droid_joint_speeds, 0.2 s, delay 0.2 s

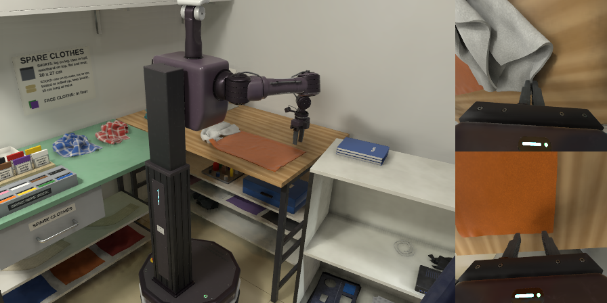R joints 91 34 -109 72 -75 8 39, 555 -235 879, -6 0 -100, 100 1 -6, 44. L joints 77 45 -96 54 -66 17 79, 591 338 837, 7 -29 -96, 38 89 -24, 3. Torso joints 749. Base. Camera -1022 -1108 1661, 69 58 -43, 66 -76 2

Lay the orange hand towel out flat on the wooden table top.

[0.00, 0.00, 0.00, 0.00, 0.00, 0.00, 0.00, 0.60, 0.18, 0.19, 0.03, 0.36, -0.16, -0.05, 0.16, 0.95, 0.000, 0.000, 0.000, 0.00]
